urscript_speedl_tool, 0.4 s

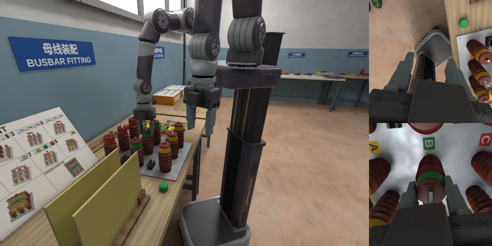R -183 372 762, 0 100 0, -99 0 13, 46. L 49 215 472, -1 100 -1, -77 0 64, 56. Base. Camera 1351, 0 39 92, 100 -1 0

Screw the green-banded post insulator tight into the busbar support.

speedl(in_tool([0.000, 0.000, 0.000, 0.01, 0.00, 1.98]), a=5) # right
rq_move(141) # right
speedl(in_tool([0.000, 0.000, 0.000, 0.00, 0.00, 0.00]), a=5) # left
rq_move(103) # left
set_base([0.000, 0.000, 0.000])
